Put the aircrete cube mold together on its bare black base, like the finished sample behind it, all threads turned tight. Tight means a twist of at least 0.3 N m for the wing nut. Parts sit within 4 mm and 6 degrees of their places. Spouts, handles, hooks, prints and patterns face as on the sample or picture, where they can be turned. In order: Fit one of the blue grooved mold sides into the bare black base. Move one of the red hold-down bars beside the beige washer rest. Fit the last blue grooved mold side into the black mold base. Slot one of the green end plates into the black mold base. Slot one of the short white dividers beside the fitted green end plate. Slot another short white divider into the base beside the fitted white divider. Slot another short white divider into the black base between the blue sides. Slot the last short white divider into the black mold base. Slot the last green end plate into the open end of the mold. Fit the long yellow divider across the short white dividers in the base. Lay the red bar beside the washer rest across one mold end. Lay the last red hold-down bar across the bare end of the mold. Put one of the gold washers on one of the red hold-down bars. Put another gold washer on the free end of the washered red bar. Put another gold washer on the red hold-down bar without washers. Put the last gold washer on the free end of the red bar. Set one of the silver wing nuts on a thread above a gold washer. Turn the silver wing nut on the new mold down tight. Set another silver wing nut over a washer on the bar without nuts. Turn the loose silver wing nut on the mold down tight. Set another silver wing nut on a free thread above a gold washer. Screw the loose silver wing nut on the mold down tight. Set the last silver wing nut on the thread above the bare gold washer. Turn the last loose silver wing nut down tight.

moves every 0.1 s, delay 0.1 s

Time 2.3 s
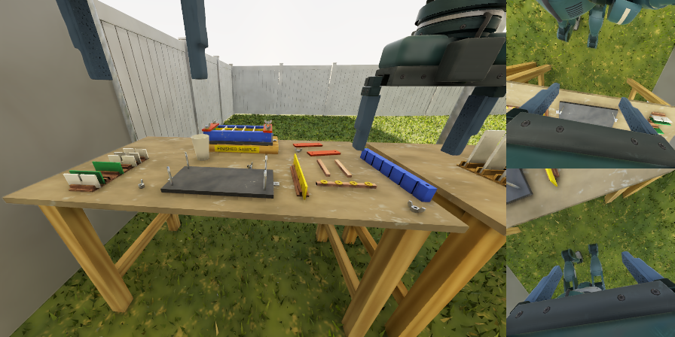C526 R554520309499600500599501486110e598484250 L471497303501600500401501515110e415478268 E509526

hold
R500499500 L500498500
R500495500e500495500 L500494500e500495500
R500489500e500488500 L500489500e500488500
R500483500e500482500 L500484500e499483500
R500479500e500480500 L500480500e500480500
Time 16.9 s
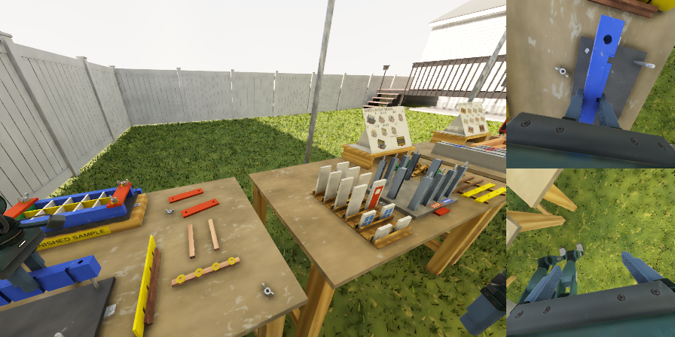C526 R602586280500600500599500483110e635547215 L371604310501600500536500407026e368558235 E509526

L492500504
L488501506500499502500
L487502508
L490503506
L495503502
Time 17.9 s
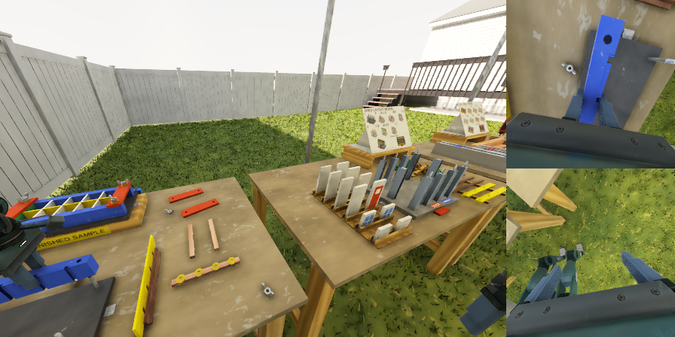C526 R602586280500600500599500483110e635546215 L365608313501600501537501407026e368556237 E509526

hold
hold
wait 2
L500501501498500502500
L501504501498500503500
L501506501498500503500
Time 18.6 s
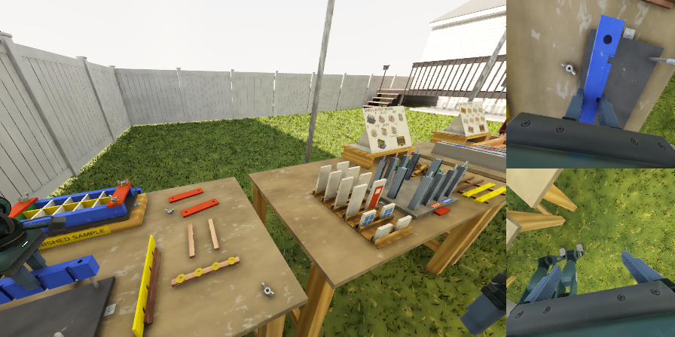C526 R602586280500600500599500483110e635547215 L365609313500600500537499407026e368556238 E509526

L501507501498500502500
L501507501
L501506501
hold
hold
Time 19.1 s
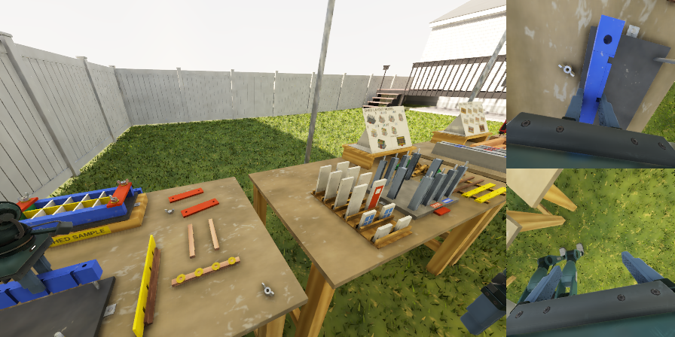C526 R602586280500600500599500483110e635547215 L365614314499600498537498407026e368555240 E509526

hold
L501503500
L501509500501500501500
L501515499
L500518499501500501500
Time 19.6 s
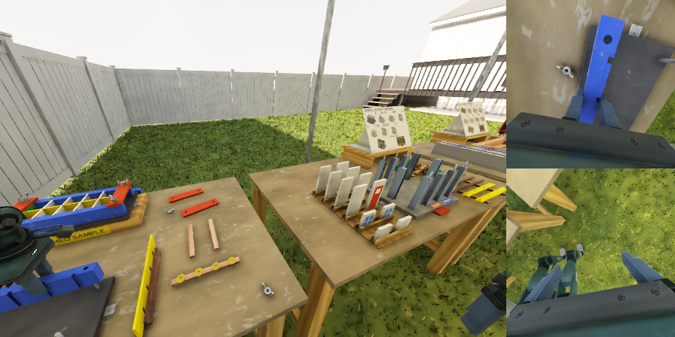C526 R602586280500600500599500483110e635547215 L365617314500600499537499407026e368555239 E509526

L500518499e499492501
L500515499500500501500e499490502
L500510499e499493502
L500505499
L501501500500500500500
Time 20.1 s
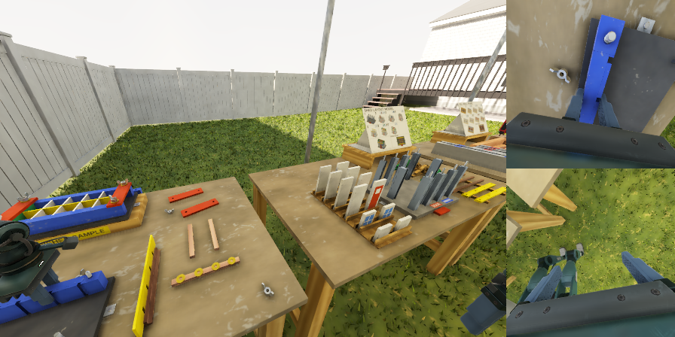C526 R602585280500600500599500483110e635546215 L365625313499600500537500407026e367552240 E509526

hold
L500501499
hold
L500503499500500499510
hold
hold
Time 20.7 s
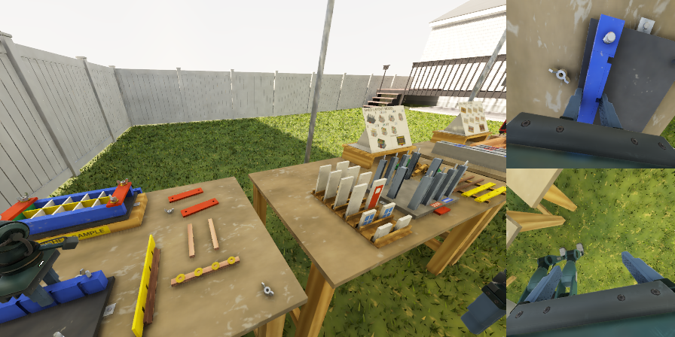C526 R602585280500600500599500483110e635546215 L365625313500600500537500407035e367552240 E509526

hold
L500498500
L500494500
L500489500
L500481500
L501474500
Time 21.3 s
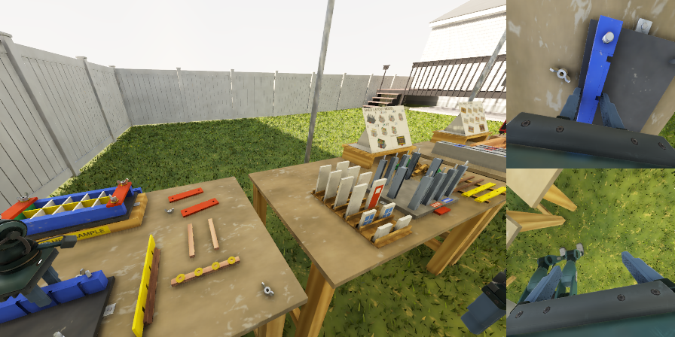C526 R602585280500600500599500483110e635546215 L365623313500600500537500407036e367552239 E509526

L505468500
L513464499
L527469497e501504497
L540477495e501505500
L546481495
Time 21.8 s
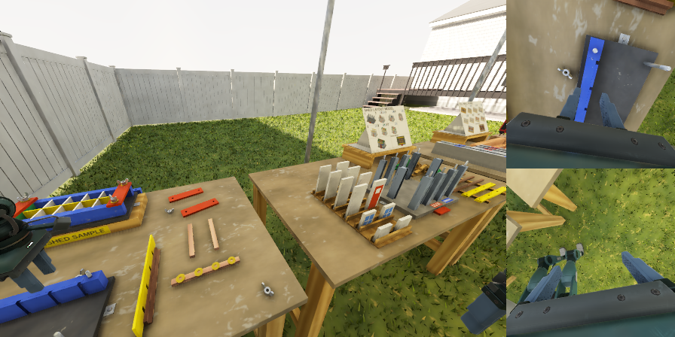C526 R602586280500600500599500483110e635547215 L371607312500600500537500407036e367553237 E509526

L546482494
L547481495
L547481494499500500500
L547481495
L545481495
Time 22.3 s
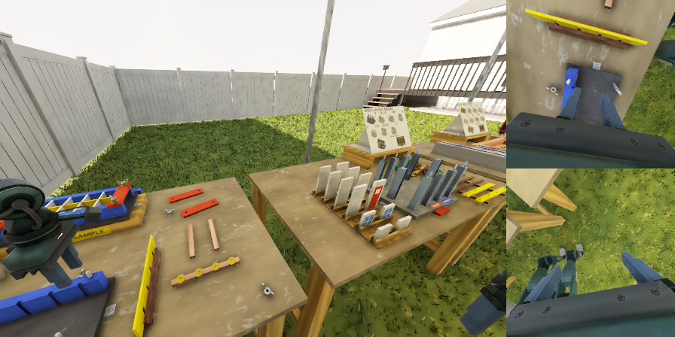C526 R602586280500600500599500483110e635547215 L396597310500600500537500407036e367552241 E509526

L541483495
L536485495
L526490497
L515494499
L507497499
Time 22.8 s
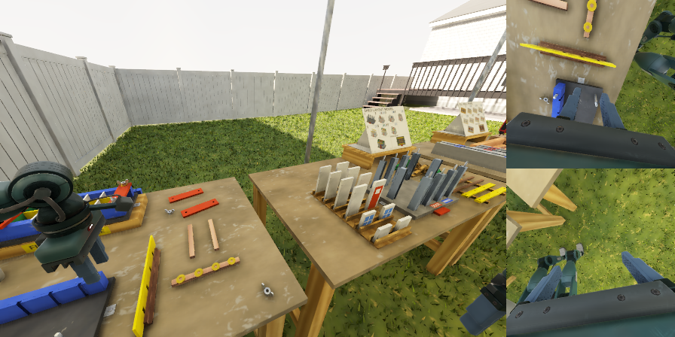C526 R602586280500600500599500483110e635547215 L417589307499600500537500407036e367546252 E509526

hold
hold
hold
E493500
E473498
E442496
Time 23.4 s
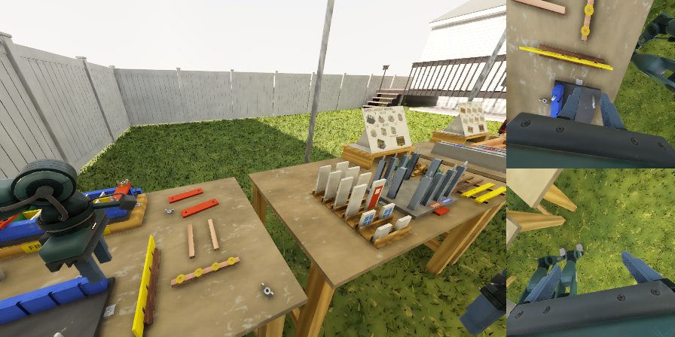C526 R601586281500600500599500483110e635547216 L418588307500600500538500407036e368545253 E508526

E409494
E380493
E360491
E351491
E354491
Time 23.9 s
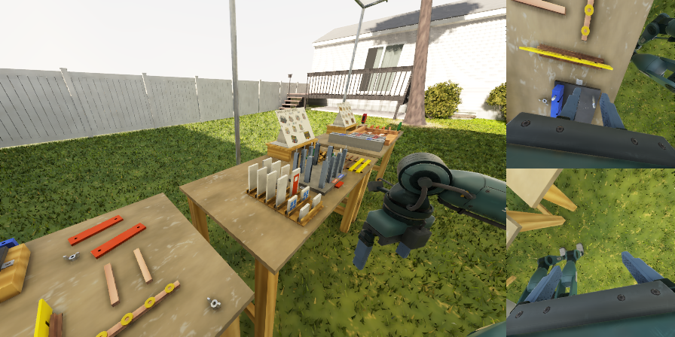C524 R565587321500600500595500531110e625547279 L391589260500600500576500435036e371546189 E481525

E369492
E395493
E429495
hold
hold
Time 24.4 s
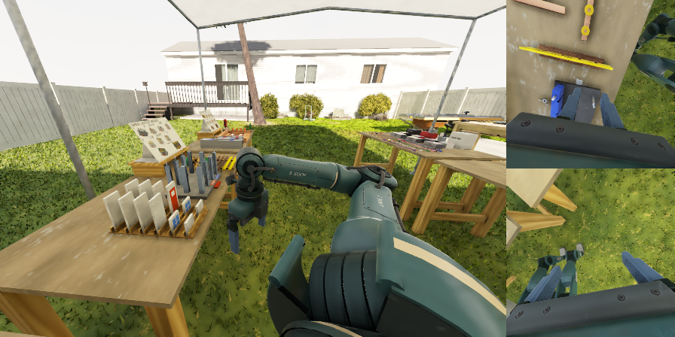C522 R494588341500600500557500582110e567548344 L393590186500600500600500495036e421547117 E443522

hold
hold
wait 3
E506500
E523501
E549501
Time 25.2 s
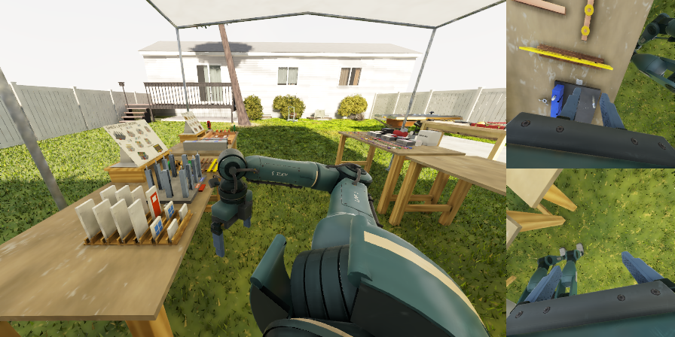C522 R488588341500600500552500585110e561548347 L396590180500600500600500500036e427547113 E440522

E580502
E609502
E633503
E651503
E662503
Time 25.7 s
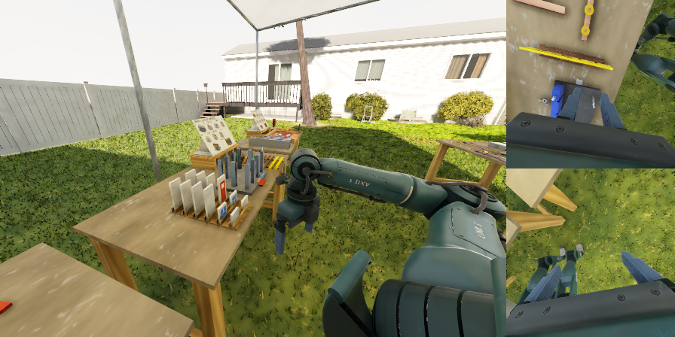C522 R537588335500600500583500556110e606548311 L386589228500600500591500458036e386547154 E465523

E666503
E662503
E650503
E631503
E605502
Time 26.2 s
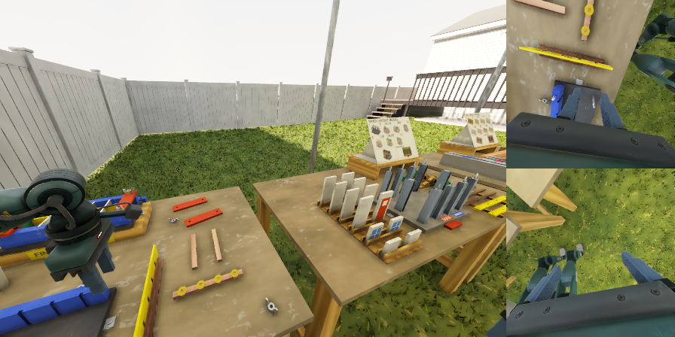C523 R607587269500600500596500473110e633548201 L427589315500600500527500404036e371547267 E515523

E575502
hold
hold
hold
hold
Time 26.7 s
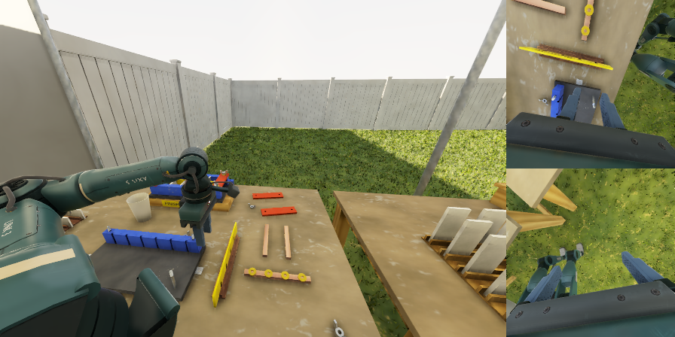C524 R615587225500600500578500438110e612548151 L467589336500600500488500401036e397546314 E537524

hold
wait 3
B501499499
B502496496
B504493493
L501500500 B505491490
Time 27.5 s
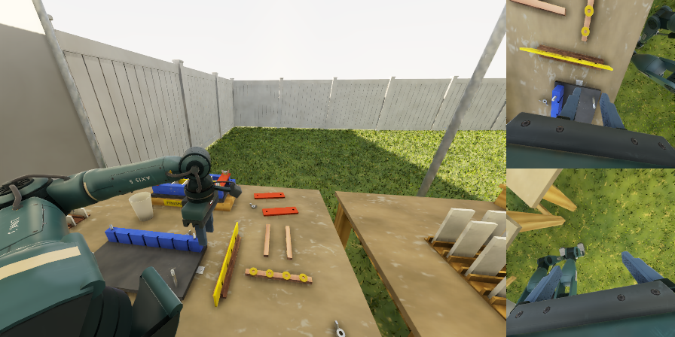C524 R615587224500600500578500437110e612548151 L468589336500600500487500401036e398546314 E538524

B507489488
B509486485
B510483482
B511481480
B513479478
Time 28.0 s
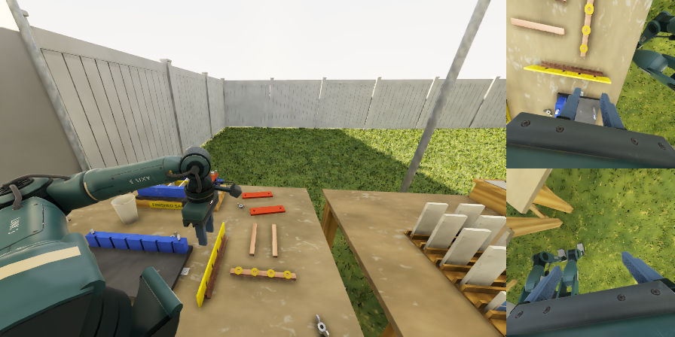C524 R615587224500600500578500437110e612548151 L468589337500600500487500401036e397546314 E538524

B514477475
B515475473
B516473471
B518470469
B519469467
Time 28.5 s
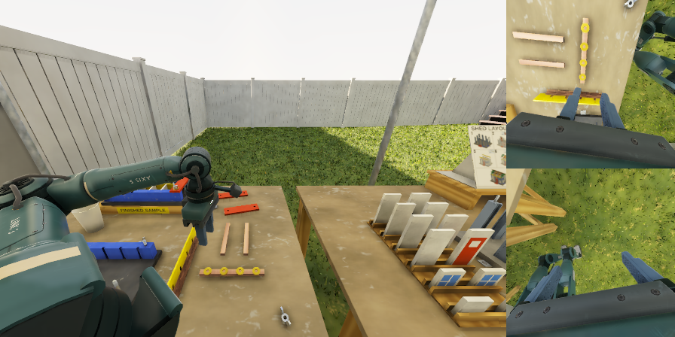C524 R615587224500600500578500437110e612548151 L468589337500600500487500401036e397546314 E538524

B520467466
B520465464
B521464462
B521463460
B522462460
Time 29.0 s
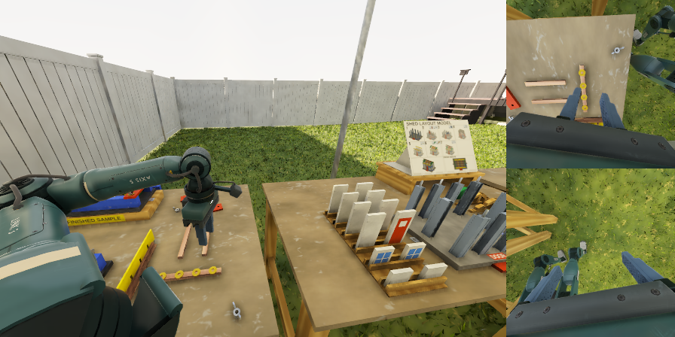C524 R615587224500600500578500437110e612548151 L468589337500600500487500401036e397546314 E538524

B523461459
B523460458
B523459457
B524458457
B525458457
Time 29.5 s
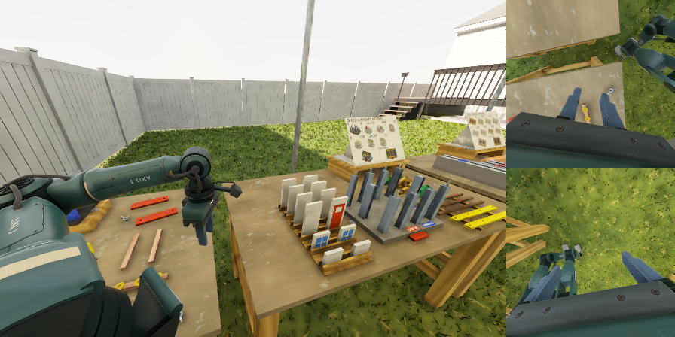C524 R615587224500600500578500437110e612548151 L468589337500600500487500401036e397546314 E538524

B524459457
B524459456
B523459457
B524459457
B523459457
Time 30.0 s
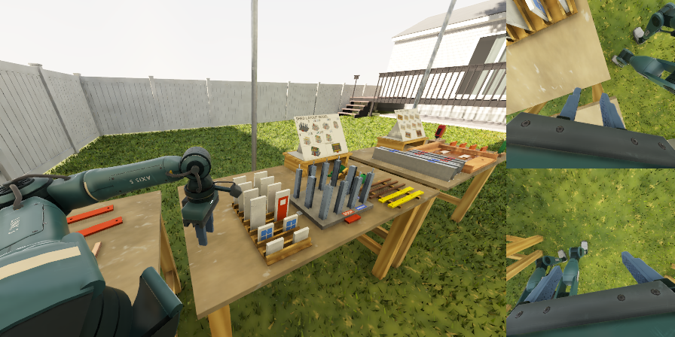C524 R615587224500600500578500437110e612548151 L468589337500600500487500401036e397546314 E538524

B523460458
B522461460
B522462460
B522464461
B521465463
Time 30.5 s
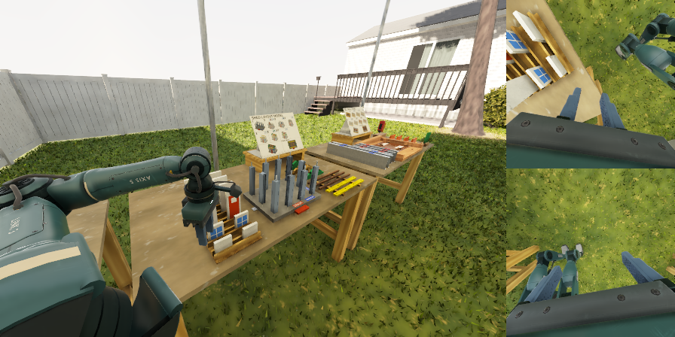C524 R615587224500600500578500437110e612548151 L468589337500600500487500401036e397546314 E538524

B520466465
B519468466
B518470468
B517472470
B515473472
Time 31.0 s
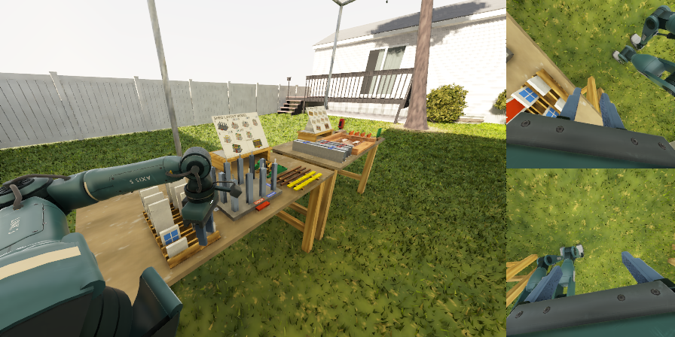C524 R615587224500600500578500437110e612548151 L468589337500600500487500401036e397546314 E538524

B514475474
B513478476
B512481479
B511482481
B510484484
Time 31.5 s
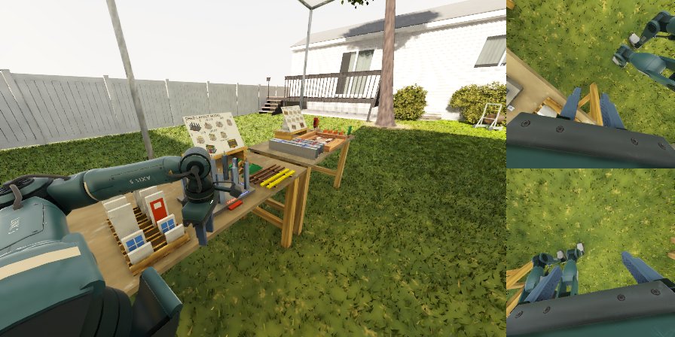C524 R615587224500600500578500437110e612548151 L468589337500600500487500401036e397546314 E538524

B508487487
B506490489
B505493492
B503495495
B502497497
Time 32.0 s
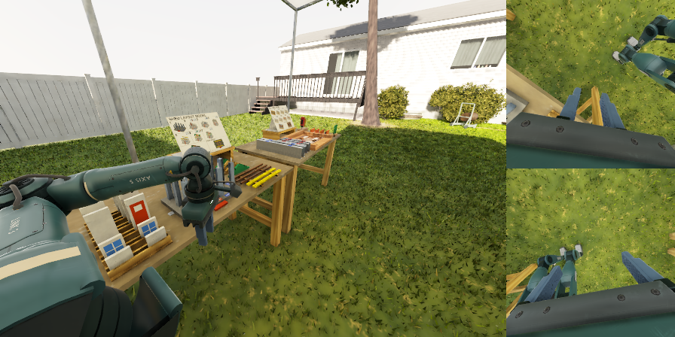C524 R615587224500600500578500437110e612548151 L468589337500600500487500401036e397546314 E538524

hold
B504500500
B508501500
B512500500
B515500500
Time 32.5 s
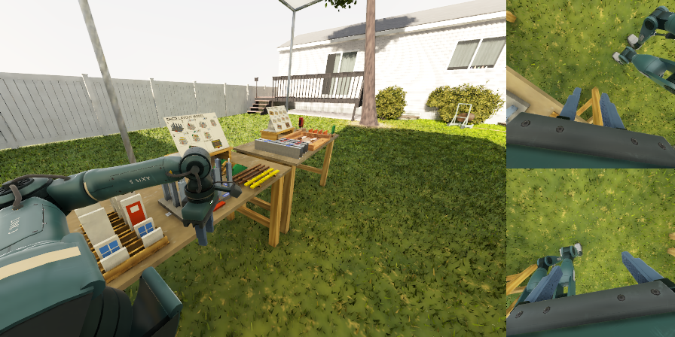C524 R615587224500600500578500437110e612548151 L468589337500600500487500401036e398546315 E538524

B519500500
B523500500
B527500500
B530500500
B533500500
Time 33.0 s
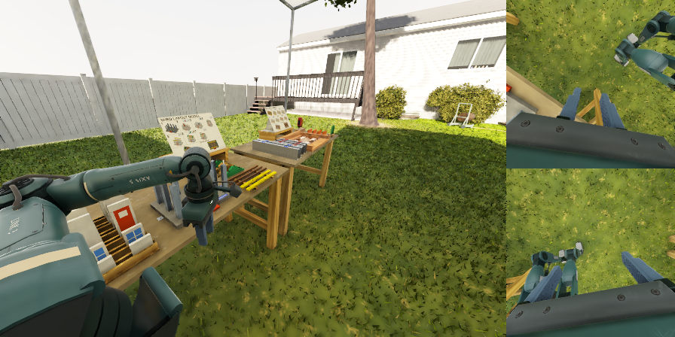C524 R615587224500600500578500437110e612548151 L468589337500600500487500401036e397546314 E538524

B537500500
B540500500
B543500500
B546500500
B550500500
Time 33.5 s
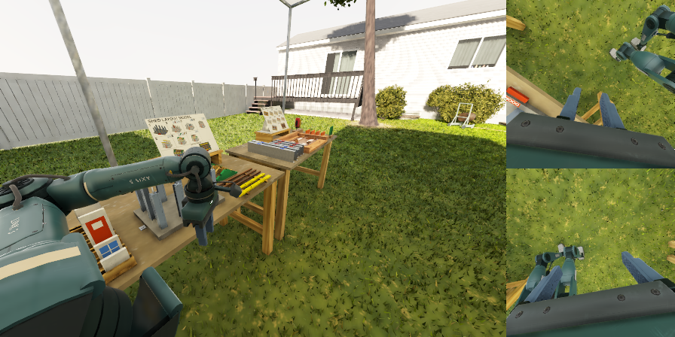C524 R615587224500600500578500437110e612548151 L468589337500600500487500401036e397546314 E538524

B553500500
B555500500
B558500500
B560500500
B563500500
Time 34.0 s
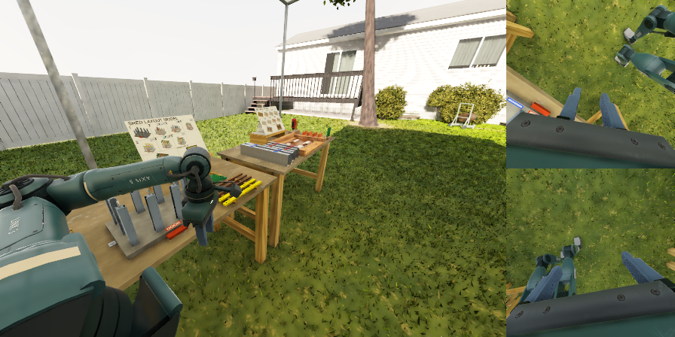C524 R615587224500600500578500437110e612548151 L468589337500600500487500401036e397546314 E538524

B565500500
B567500500
B569500500
B570500500
B572500500
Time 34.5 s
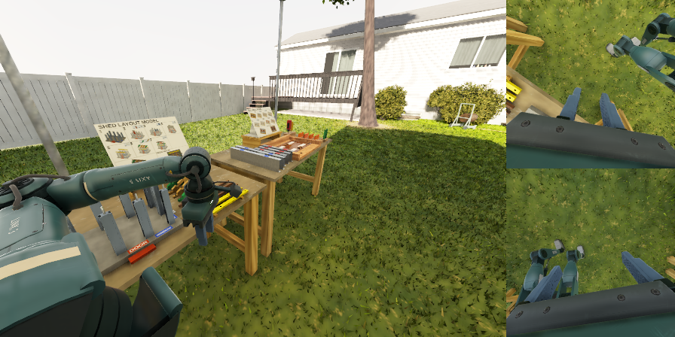C524 R615587224500600500578500437110e612548151 L468589337500600500487500401036e397546314 E538524

B573500500
B575500500
B575500501
B575500501
B576500500
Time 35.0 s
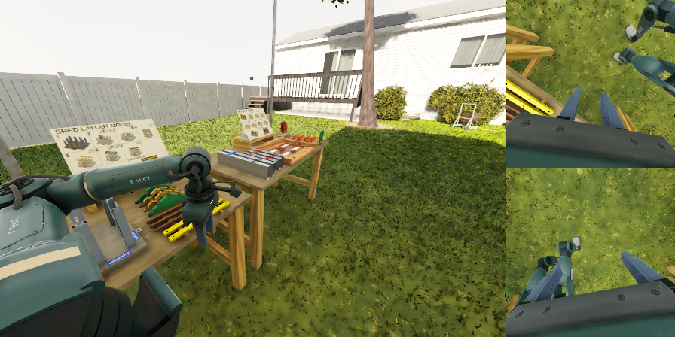C524 R615587224500600500578500437110e612548151 L468589337500600500487500401036e397546314 E538524

B577500499
B577500500
B577500500
B576500500
B576500500
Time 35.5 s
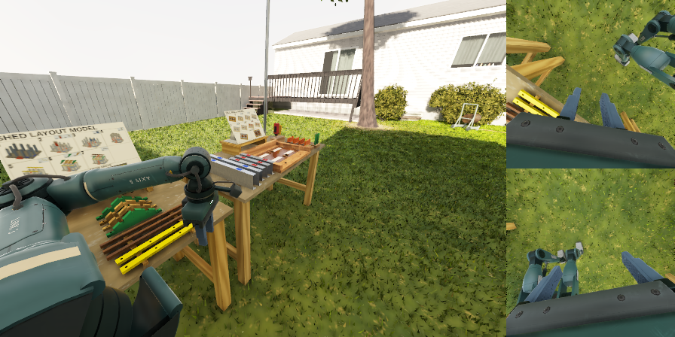C524 R615587224500600500578500437110e612548151 L468589337500600500487500401036e397546314 E538524

B576500500
B575500500
B574500500
B573500500
B571500500
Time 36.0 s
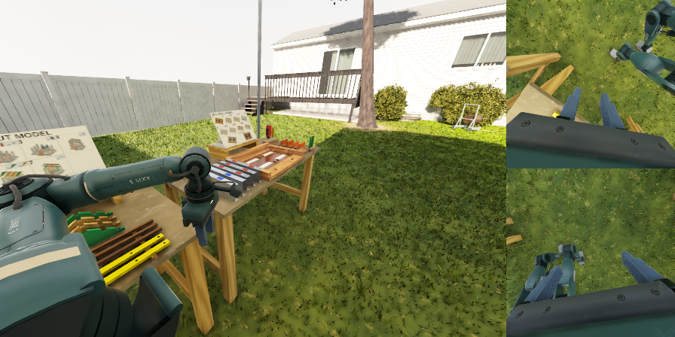C524 R615587224500600500578500437110e612548151 L468589337500600500487500401036e397546314 E538524

B570500500
B568500500
B567500500
B565500500
B562500500
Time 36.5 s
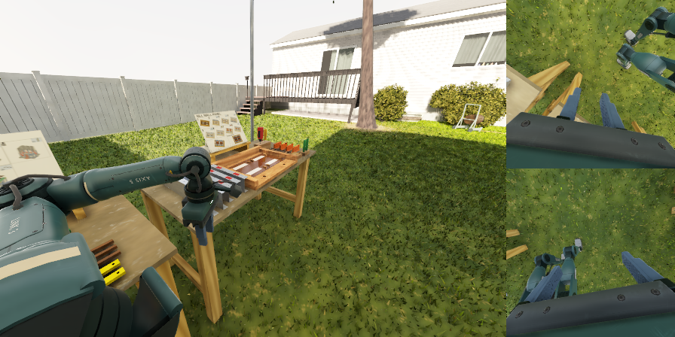C524 R615587224500600500578500437110e612548151 L468589337500600500487500401036e397546314 E538524

B560500500
B557500501
B554500501
B551500500
B549500499
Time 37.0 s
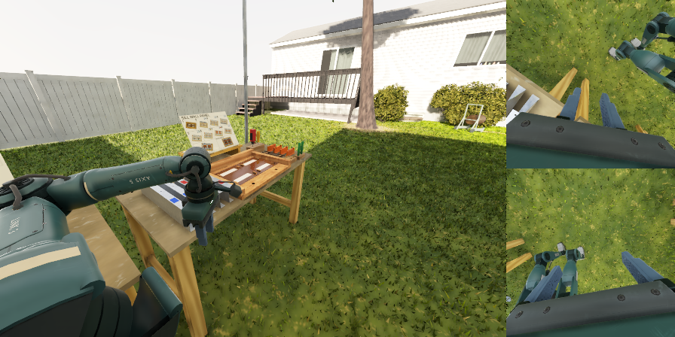C524 R615587224500600500578500437110e612548151 L468589337500600500487500401036e397546314 E538524

B546500500
B543500500
B540500500
B536500500
B533500500
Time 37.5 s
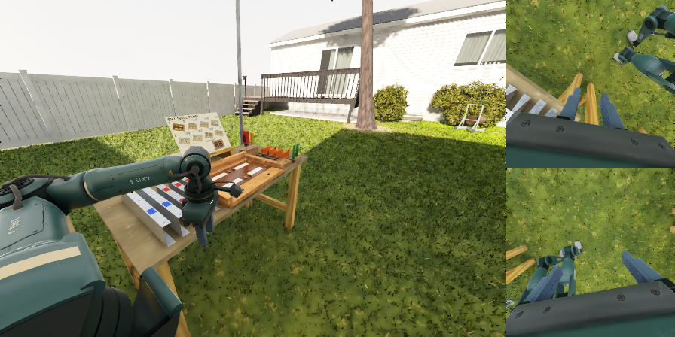C524 R615587224500600500578500437110e612548151 L468589337500600500487500401036e397546314 E538524

B529500500
B525500500
B522500500
B518500500
B515500500
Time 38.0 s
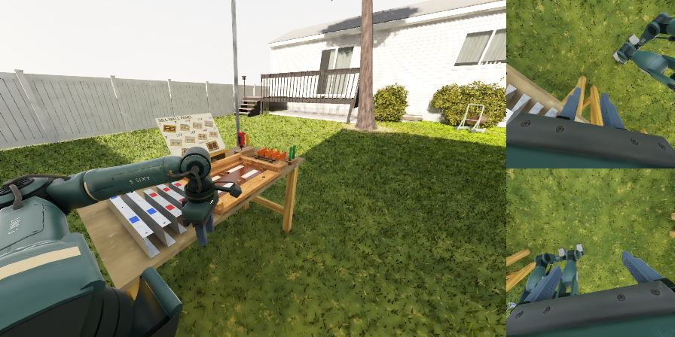C524 R615587224500600500578500437110e612548151 L468589337500600500487500401036e397546314 E538524

B511500500
B507500500
hold
B502500500
B504500500
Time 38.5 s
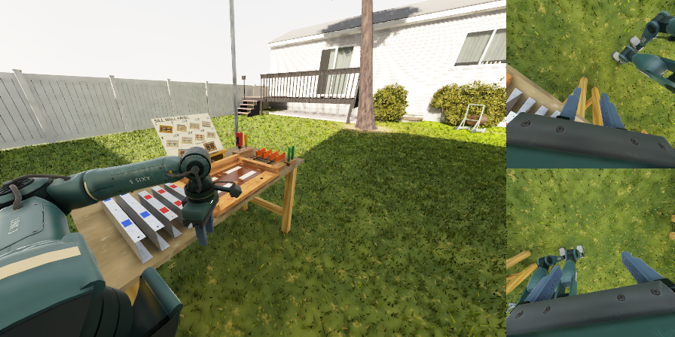C524 R615587224500600500578500437110e612548151 L468589337500600500487500401036e397546314 E538524

B509500500
B513500500
B516500501
B520500501
B523500500
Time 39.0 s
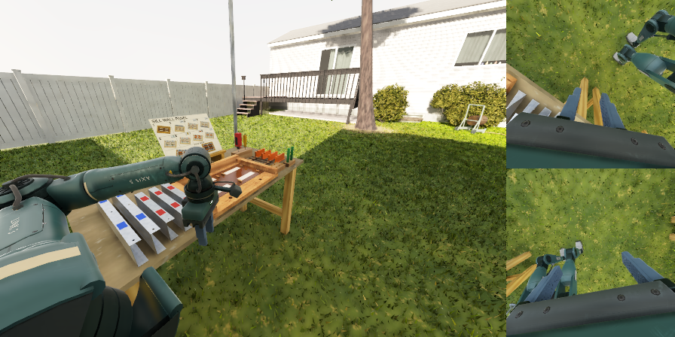C524 R615587224500600500578500437110e612548151 L468589337500600500487500401036e397546314 E538524

B527500500
B530500500
B534500501
B537500501
B541500501
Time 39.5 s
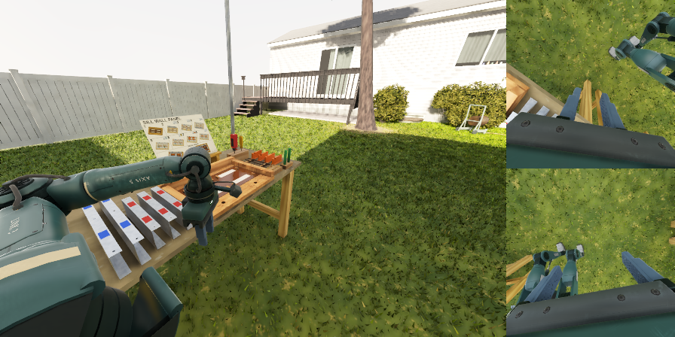C524 R615587224500600500578500437110e612548151 L468589337500600500487500401036e397546314 E538524

B544500500
B547500500
B550500501
B552500501
B555500501
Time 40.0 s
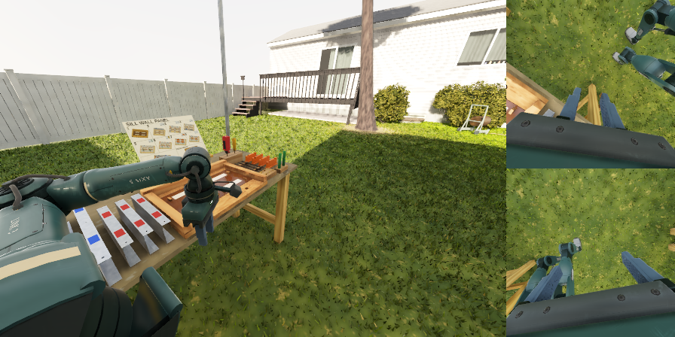C524 R615587224500600500578500437110e612548151 L468589337500600500487500401036e397546314 E538524

B558500501
B561500501
B563500501
B565500501
B567500501
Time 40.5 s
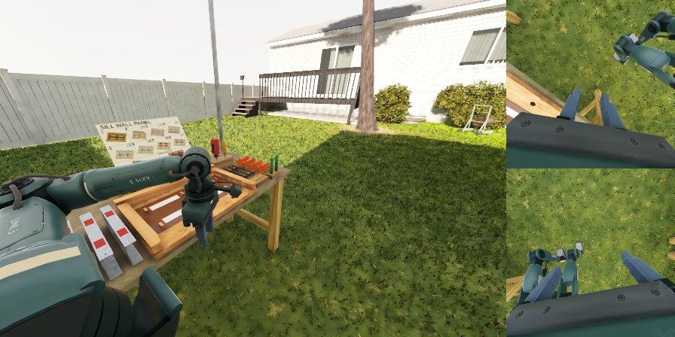C524 R615587224500600500578500437110e612548151 L468589337500600500487500401036e397546314 E538524

B568500500
B569500501
B571501501
B573501501
B575500501
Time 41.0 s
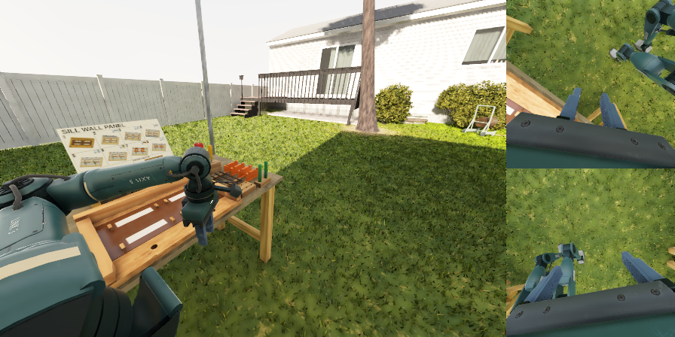C524 R615587224500600500578500437110e612548151 L468589337500600500487500401036e397546315 E538524

B576500501
B575500501
B576500501
B577500501
B578500501
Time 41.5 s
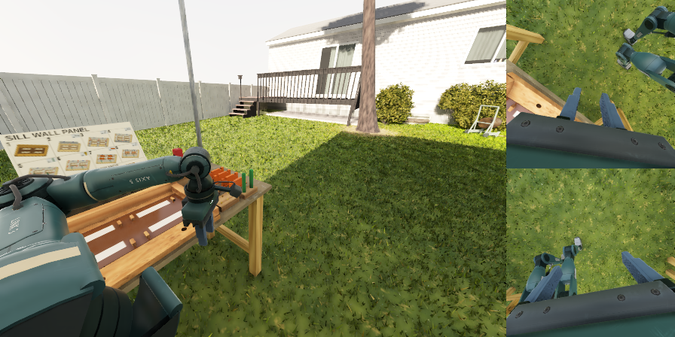C524 R615587224500600500578500437110e612548151 L468589337500600500487500401036e397546315 E538524

B577500501
B577500501
B576500501
B576500501
B575500501
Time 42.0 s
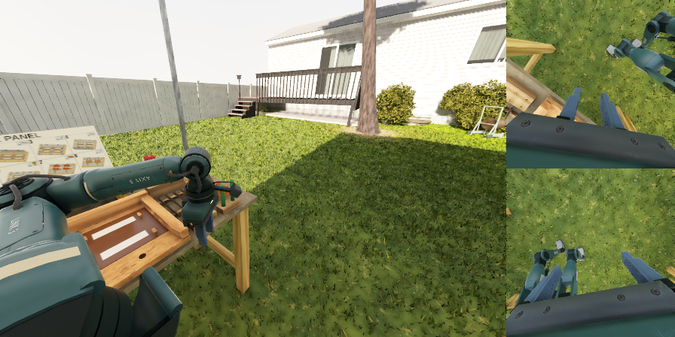C524 R615587224500600500578500437110e612548151 L468589337500600500487500401036e397546314 E538524

B575500501
B573500501
B572500501
B570500501
B568500501
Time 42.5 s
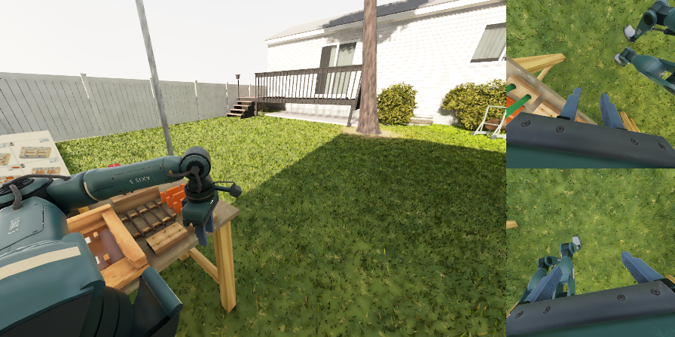C524 R615587224500600500578500437110e612548151 L468589337500600500487500401036e397546314 E538524

B567500501
B566500501
B563500501
B560501501
B558501501
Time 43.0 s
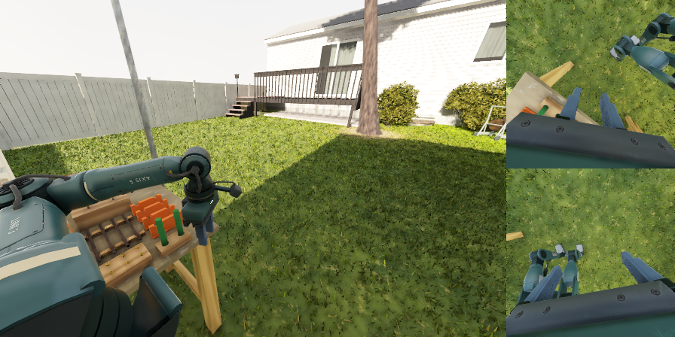C524 R615587224500600500578500437110e611548150 L468589336500600500487500401036e397546314 E538524

B555500501
B552499501
B550500501
B547500500
B544500500
